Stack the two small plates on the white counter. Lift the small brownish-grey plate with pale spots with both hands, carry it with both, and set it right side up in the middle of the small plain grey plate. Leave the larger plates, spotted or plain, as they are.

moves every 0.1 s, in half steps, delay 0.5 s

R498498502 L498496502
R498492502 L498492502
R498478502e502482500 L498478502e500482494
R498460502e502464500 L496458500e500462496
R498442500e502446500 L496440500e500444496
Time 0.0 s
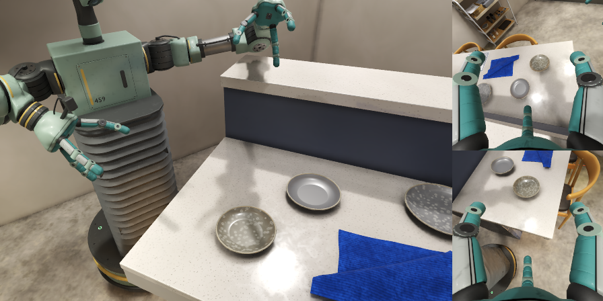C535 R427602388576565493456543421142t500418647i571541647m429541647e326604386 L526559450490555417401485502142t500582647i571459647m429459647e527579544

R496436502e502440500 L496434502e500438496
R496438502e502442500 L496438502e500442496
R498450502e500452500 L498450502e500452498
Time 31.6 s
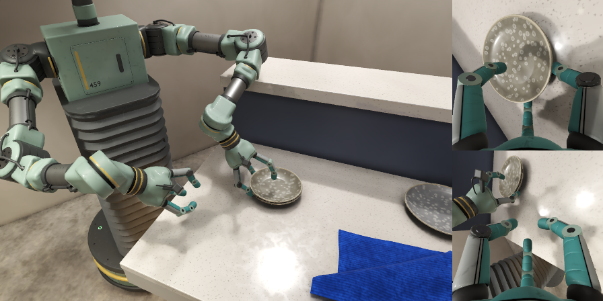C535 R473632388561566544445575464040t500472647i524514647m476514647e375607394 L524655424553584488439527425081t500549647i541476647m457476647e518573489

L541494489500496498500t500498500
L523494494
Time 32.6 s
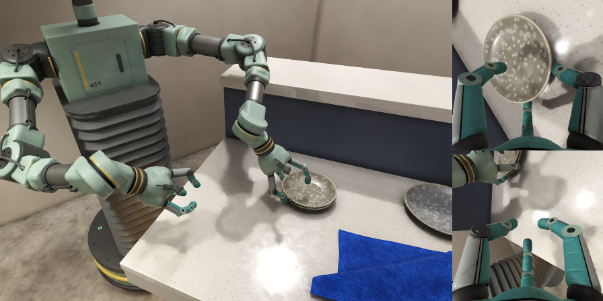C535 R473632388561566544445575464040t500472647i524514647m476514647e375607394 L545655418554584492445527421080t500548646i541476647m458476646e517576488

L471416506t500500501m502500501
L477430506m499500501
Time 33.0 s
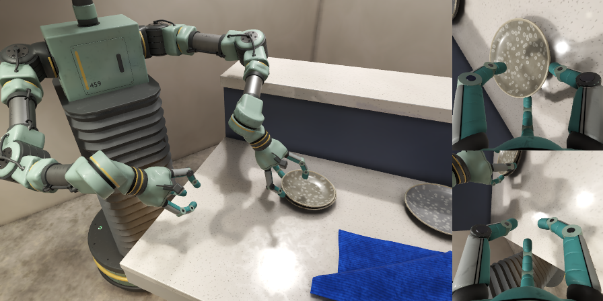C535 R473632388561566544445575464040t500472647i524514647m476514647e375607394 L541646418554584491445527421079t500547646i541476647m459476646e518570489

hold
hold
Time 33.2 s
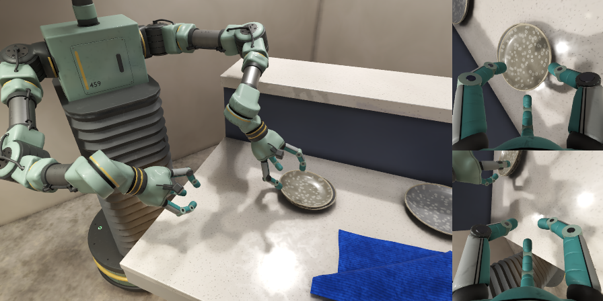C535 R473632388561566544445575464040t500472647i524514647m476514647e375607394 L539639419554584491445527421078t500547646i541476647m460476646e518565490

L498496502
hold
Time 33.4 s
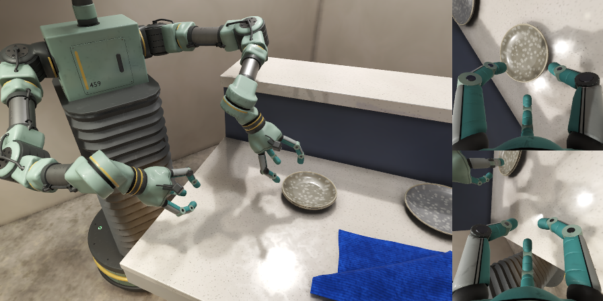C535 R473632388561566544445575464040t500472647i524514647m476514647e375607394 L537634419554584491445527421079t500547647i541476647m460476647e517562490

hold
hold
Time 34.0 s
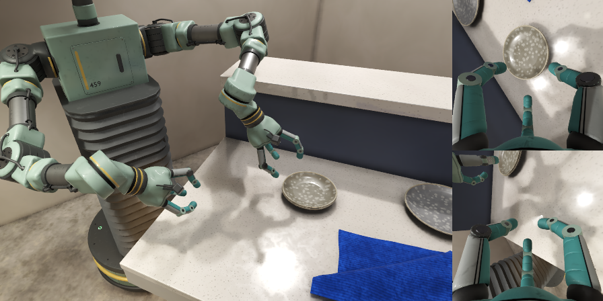C535 R473632388561566544445575464040t500472647i524514647m476514647e375607394 L537632419554584491445527421079t500548646i541476647m459476646e517560491

hold
hold
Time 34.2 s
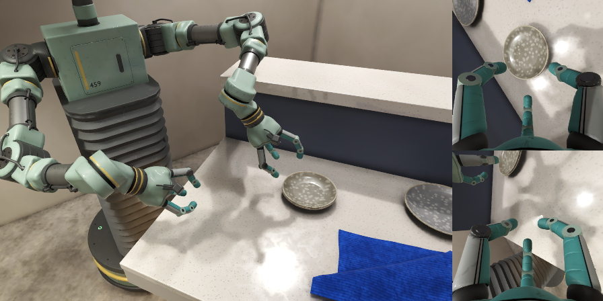C535 R473632388561566544445575464040t500472647i524514647m476514647e375607394 L537632419554584491445527421079t500548646i541476647m459476646e517560491

hold
hold
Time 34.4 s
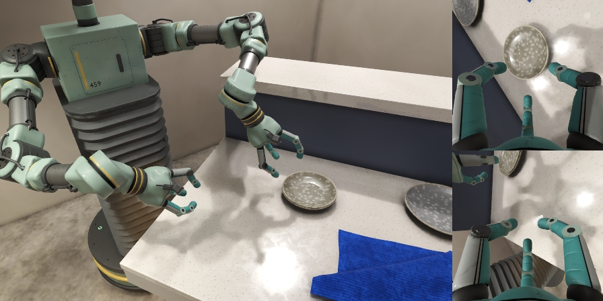C535 R473632388561566544445575464040t500472647i524514647m476514647e375607394 L537632419554584491445527421079t500548646i541476647m459476646e517560491

done
